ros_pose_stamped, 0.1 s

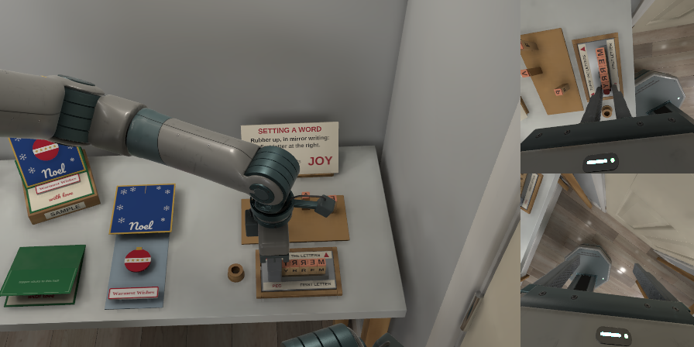R 405 -178 227, 0 0 -100, 0 -100 0, 128. L 544 184 39, 0 0 -100, -44 -90 0, 23. Base. Camera 272 -355 1007, 28 59 -76, 89 -46 -3
right_pose: {position: {x: 0.4052, y: -0.1784, z: 0.2274}, orientation: {x: -1.000, y: 0.000, z: 0.002, w: 0.000}}
right_gripper: {position: 0.1280}
left_pose: {position: {x: 0.5438, y: 0.1842, z: 0.0385}, orientation: {x: -0.974, y: 0.227, z: -0.001, w: 0.000}}
left_gripper: {position: 0.0232}
base: {forward: 0.0000, left: 0.0000, turn_left: 0.000}

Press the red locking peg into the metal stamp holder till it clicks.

right_pose: {position: {x: 0.4044, y: -0.1786, z: 0.2278}, orientation: {x: -1.000, y: 0.000, z: 0.001, w: 0.000}}
left_pose: {position: {x: 0.5422, y: 0.1855, z: 0.0573}, orientation: {x: -0.974, y: 0.227, z: -0.001, w: 0.000}}
left_gripper: {position: 0.0282}
base: {forward: -0.0001, left: 0.0001, turn_left: 0.001}
